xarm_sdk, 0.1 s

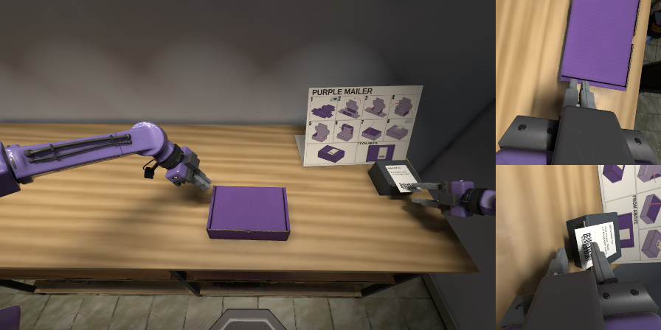R 491 -545 92, 62 34 -71, 74 2 67, 40. L 493 130 139, -2 -51 -86, -100 3 0, 7. Base. Head 0 50. Camera 127 0 664, 64 0 -77, 0 -100 0
right.set_servo_cartesian([491.2, -544.6, 91.6, 136.6, -13.6, 104.3])
right.set_gripper_position(361)
left.set_servo_cartesian([492.8, 130.4, 139.2, 179.9, -30.9, -91.5])
left.set_gripper_position(62)
base.move(0.0, 0.0, 0.0)
head.move(0.1, 50.0)

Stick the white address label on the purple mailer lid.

right.set_servo_cartesian([516.4, -543.4, 83.9, 136.7, -13.2, 103.8])
left.set_servo_cartesian([503.2, 113.3, 138.2, 179.9, -32.7, -91.4])
left.set_gripper_position(0)
